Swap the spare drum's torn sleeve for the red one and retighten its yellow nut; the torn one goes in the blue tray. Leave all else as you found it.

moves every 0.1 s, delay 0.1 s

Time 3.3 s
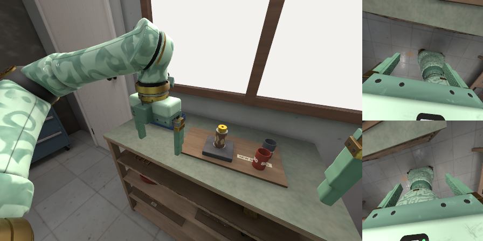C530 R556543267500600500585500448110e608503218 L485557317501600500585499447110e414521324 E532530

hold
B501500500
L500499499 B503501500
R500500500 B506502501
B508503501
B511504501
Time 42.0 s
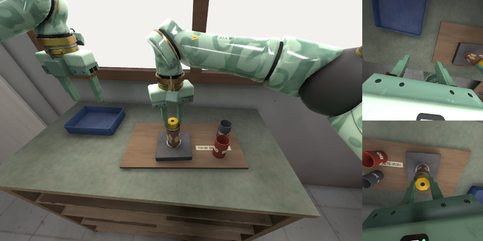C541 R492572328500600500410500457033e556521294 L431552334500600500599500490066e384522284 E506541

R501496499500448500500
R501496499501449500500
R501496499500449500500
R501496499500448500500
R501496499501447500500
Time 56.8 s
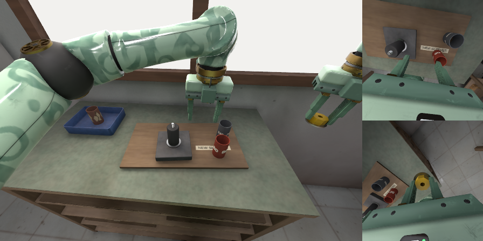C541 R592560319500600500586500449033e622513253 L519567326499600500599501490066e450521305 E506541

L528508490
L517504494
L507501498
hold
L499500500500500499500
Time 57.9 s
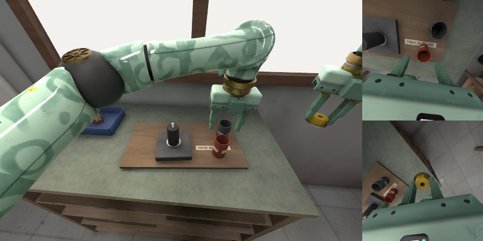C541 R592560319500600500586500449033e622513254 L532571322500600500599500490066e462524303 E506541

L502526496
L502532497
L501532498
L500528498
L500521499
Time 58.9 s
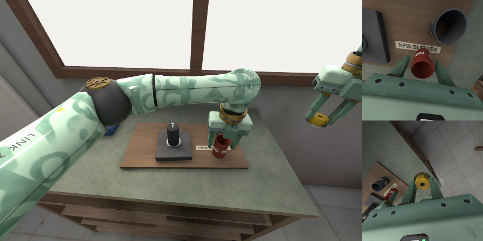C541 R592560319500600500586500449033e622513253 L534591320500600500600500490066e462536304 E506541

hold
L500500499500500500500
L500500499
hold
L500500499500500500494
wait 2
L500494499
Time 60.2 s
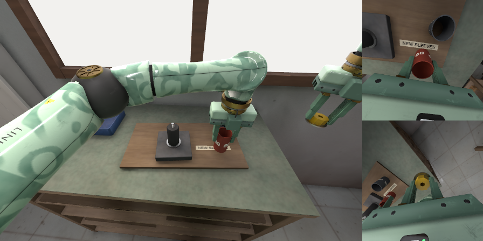C541 R592560319500600500586500449033e622513253 L533577320500600500600500490044e463525303 E506541

L488453502
L477461503
L463476506e467488505
L453489508e455497508
L448497509e449501507
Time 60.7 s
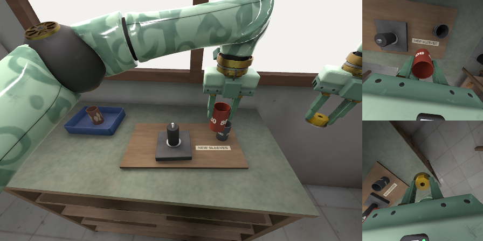C541 R592560319500600500586500449033e622513254 L522558323500600501599500490044e449516304 E506541

L447500509e450502504
L450501508e455502501
L456501506e461504499
L467501505
L480500503
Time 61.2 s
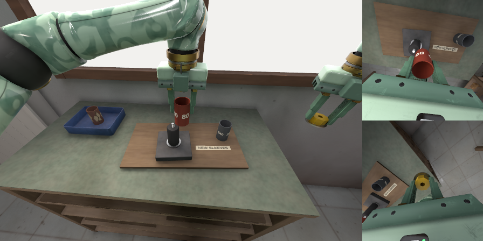C541 R592560319500600500586500449033e622513254 L497558327501600501599499490044e427517304 E506541

L491501501
hold
L499500499
hold
hold
hold
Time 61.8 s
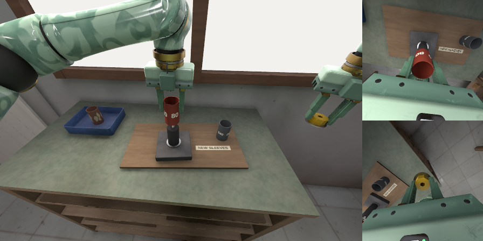C541 R592560319500600500586500449033e622513254 L493558328500600500599500490044e425517304 E506541

L500506499
L500512499
L500515499
L500514499
L500513499
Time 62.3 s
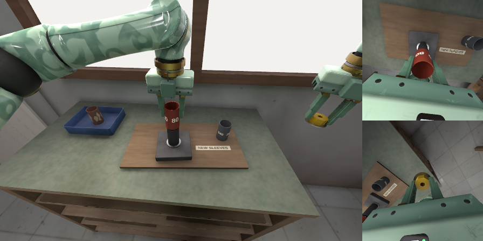C541 R592560319500600500586500449033e622513253 L493563328500600500599500490044e425520304 E506541

L500513499
L499520499
L499528499
L500531500
L500530499e498524503
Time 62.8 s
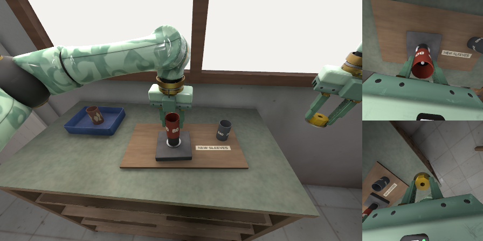C541 R592560319500600500586500449033e622513254 L493574328500600500600500490044e424527306 E506541

L500523499
L500514499
L500506499
hold
hold
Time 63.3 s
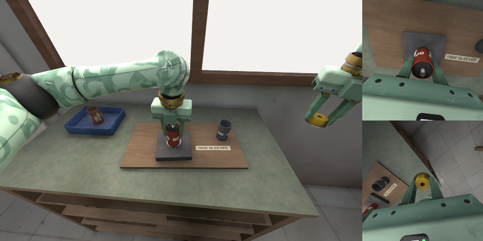C541 R592560319500600500586500449033e622513254 L493583328500600500600500490044e423535307 E506541

R494499500500499500500 L500500499500500500518
R487500500500497500500 L500499499
R475501501500494500500 L500494499
R464501503500492500500 L500486499
R456500504500491500500 L500474499
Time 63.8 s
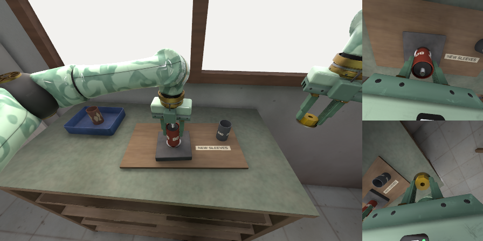C541 R582561320500600500590500456033e619512258 L493581328500600500600500490044e423533307 E506541

R451501503500489500500 L499465499
R449502504501488500500 L497460500
R449502504501489501500 L491461501
R450501504500489501500 L479470502e485485493
R449501504500489501500 L466480503
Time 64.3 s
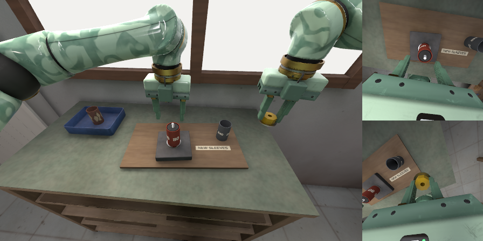C541 R558562322501600500596499473033e609510269 L490564328500600500599500490062e423522305 E506541

R447502505500489500500 L455488504
R449502505501489500500 L451494504
R449501504501488501500 L449495504
R450501504500489501500 L449496504499500500500
R450501504500489500500 L449496504e466508483
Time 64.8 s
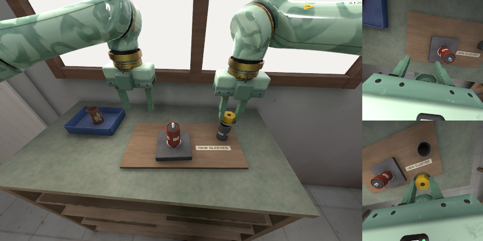C541 R530563324500600500600500494033e591509281 L466558331501600501599500490062e405520298 E506541

R449502505501489500500 L449496504
R450502505501489501500 L449496504
R450502504500489501500 L449495504
R453501504500489500500 L453496504
R459501504501490500500 L459497504
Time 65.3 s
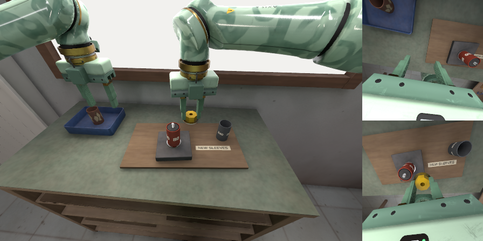C541 R503564327500600499599500514033e568509289 L439556334501600500599499490062e388524288 E506541

R472500503501494501500 L471497502
R483500502501496501500 L482497501
R493499501 L492498500
hold
hold
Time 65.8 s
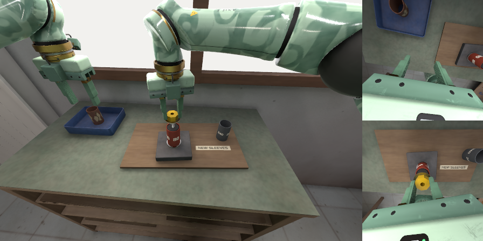C541 R492565328500600500597500523033e554511290 L427555335501600500599499490062e382525282 E506541

R501499499
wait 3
R500504499
R500509498
R500511499
R500510499
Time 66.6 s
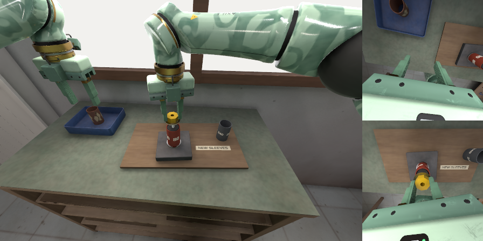C541 R492567328500600500597500523033e554512291 L427555335500600500599500490062e382525282 E506541

R500509499
R500507499
R500505500
R500506499
hold
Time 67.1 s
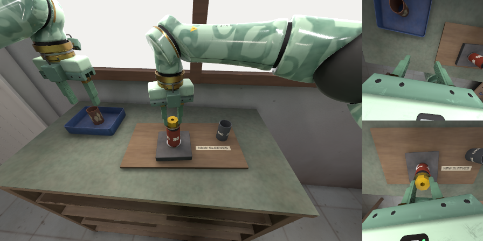C541 R492571328500600501597500523033e555514292 L427555335500600500599500490062e382525283 E506541

hold
R500503499
R500500498
R500499498
R500498499
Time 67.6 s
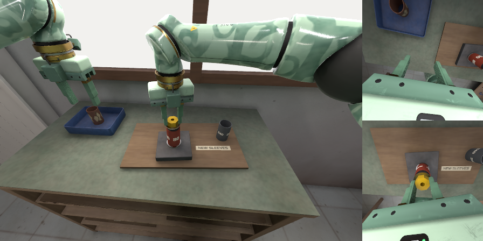C541 R492570327500600500597500523033e555513291 L427556335500600500599500490062e382525282 E506541

R500500500
R500502500
R500504500
R500506500
hold
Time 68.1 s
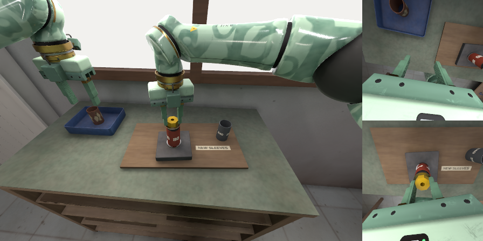C541 R492571328500600501597500523033e555514292 L427555335500600500599500490062e382525283 E506541

hold
R500503500
R500499500
R501498501
R501498502
R501500501
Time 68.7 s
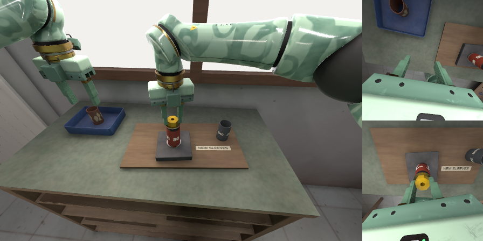C541 R492570328500600500597500523033e555513291 L427555335500600500599500490062e382525282 E506541

R500503500
R500505500
R500505500
R500503500
hold
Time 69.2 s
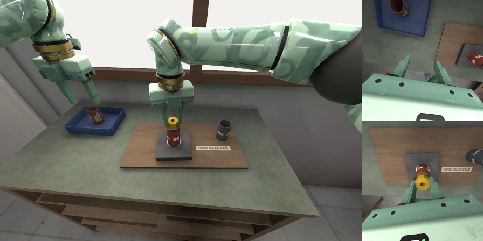C541 R492572328500600500597500523033e555514292 L427555335500600500599500490062e382525282 E506541

hold
R501500500500508500500
R501501500500517500500
R501501500500527500500
R501502500500535500500
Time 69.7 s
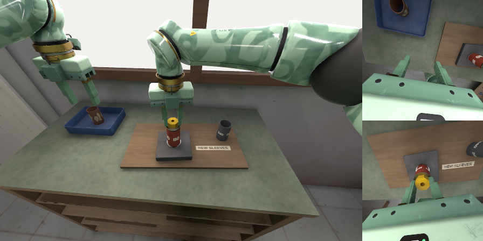C541 R492572329500600500600500507033e555515292 L427555335500600500599500490062e382525282 E506541

R501502500500544500500
R501502500500551500500
R501502500500555500500
R501502500500556500500e503507502
R501502500500555500500
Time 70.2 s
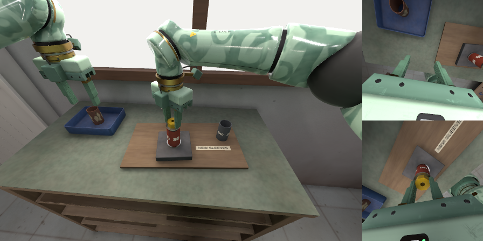C541 R492572329500600500569500428033e555516292 L427555335500600500599500490062e382525282 E506541

R501502500500556500500
R501502500500556500500
R501502499500555500500
R501502499500555500500
R501502499500556500500e501509503
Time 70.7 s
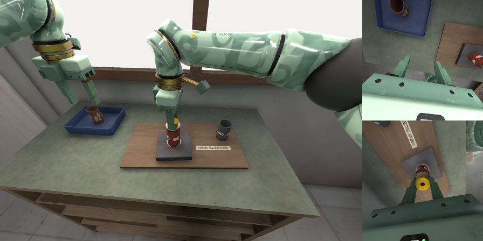C541 R492572328500600500474500404033e555518293 L427555335500600500599500490062e382524282 E506541

R501502499500555500500
R501502499500555500500
R501502499500555500500
R501502499500556500500
R501502499500556500500
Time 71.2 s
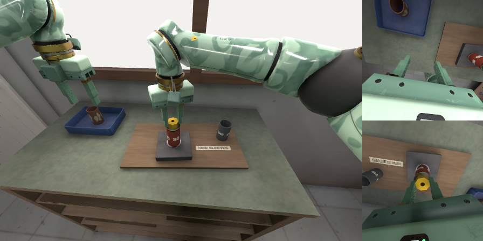C541 R492572329500600500404500472033e555521294 L427555335500600500599500490062e382525282 E506541

R501502499500555500500
R501502499500555500500
R501502499500555500500e500512503
R501502499500556500500
R501502499500556500500
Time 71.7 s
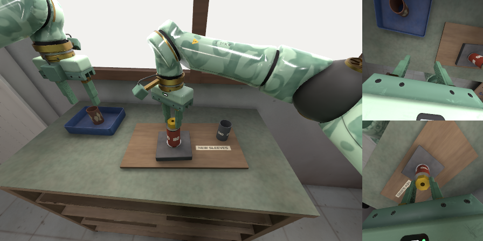C541 R492572329500600500426500567033e556525295 L427555335500600500599500490062e382525282 E506541

R501502499500555500500
R501502499500555500500
R500502499500556500500
R500502499500556500500
R501502499500556500500
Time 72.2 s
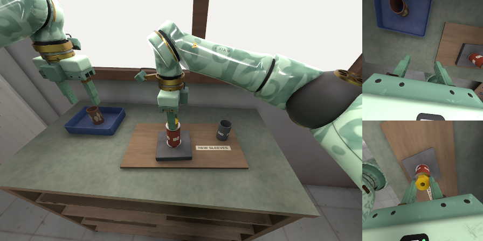C541 R492573328500600500529500596033e555530296 L427555335500600500599500490062e382525282 E506541

R501502499500552500500e499514502
R501502499500535500500
R501502500500518500510
R501502500500507500500
hold
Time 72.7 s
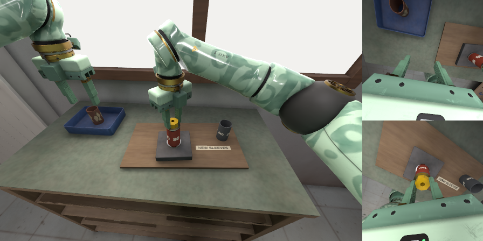C541 R492573328500600500575500567043e555534296 L427555335500600500599500490062e382524282 E506541

hold
R499499499500496500500
R499498499500476500500
R500498499500456500500
R501499499500446500500
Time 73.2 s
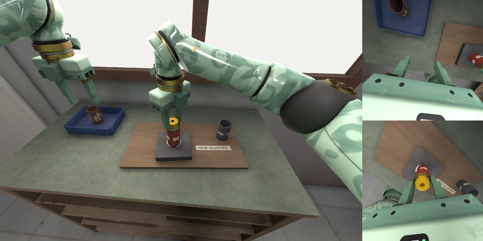C541 R492573328500600500557500582043e555533296 L427555335500600500599500490062e382524282 E506541

R500499499500444500500
R500499499500444500500
R500498500500444500500
R500498500500444500500
R500498499500444500500
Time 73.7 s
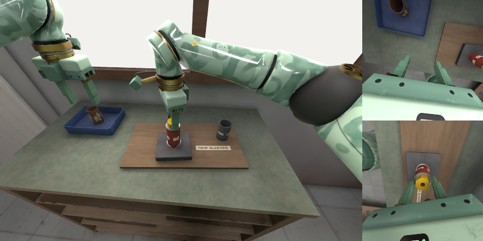C541 R492572328501600500458500591043e555527295 L427555335500600500599500490062e382524282 E506541

R500499499500443501500
R501499499500444501500
R501500499500444500500
R500499500501443500500e500496499
R499499500501444500500
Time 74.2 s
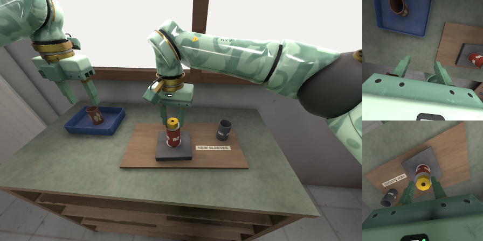C541 R492572328500600500400500509043e556522294 L427555335500600500599500490062e382524282 E506541

R500499499500444500500
R500500499500444500500
R500500500500444500500
R500499499500444500500
R500499499500444500500
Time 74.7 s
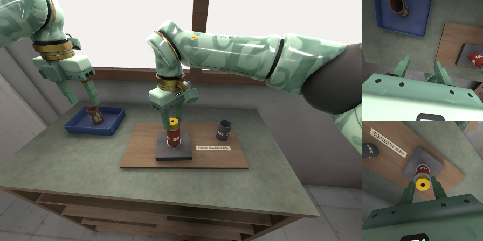C541 R492573328500600500443500418043e555520293 L427555335500600500599500490062e382524282 E506541

R500499499500444500500
R500499500500445500500
R500499500500444500500
R501499500500444500500
R500499499500444500500
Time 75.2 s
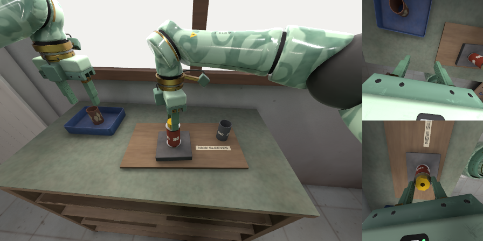C541 R492573328500600500542500409043e555517293 L427555335500600500599500490062e382524282 E506541

R500500499500444500500
R500500499500444500500
R500499500500447500500
R500499500500464500500
R500499499500483500500
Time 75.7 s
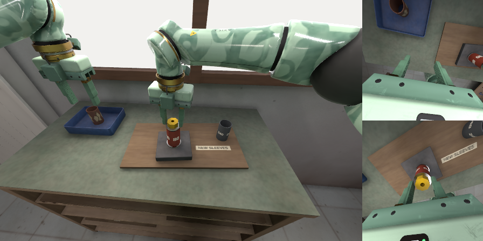C541 R492572328500600500599500486043e555515292 L427555335500600500599500490062e382524282 E506541

R501500499500494500500
hold
hold
R500499499500501500460
R500499499500500500460
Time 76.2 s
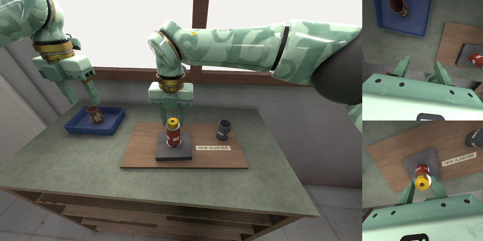C541 R492573328500600500600500494033e555514292 L427555335500600500599500490062e382524282 E506541

R500499500500500499467
hold
hold
R501499499
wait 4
R501499500500523500500e501505502
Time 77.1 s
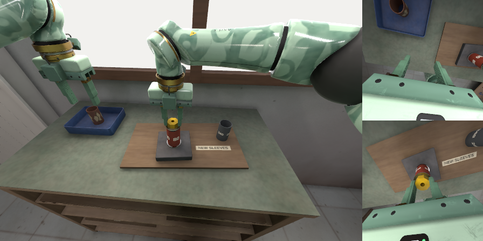C541 R492573328500600500600500494033e555514292 L427555335500600500599500490062e382524282 E506541

R501499500500547500500
R501499499500556500500
R501499499500556500500
R501499499500556500500
R501499499500557500500
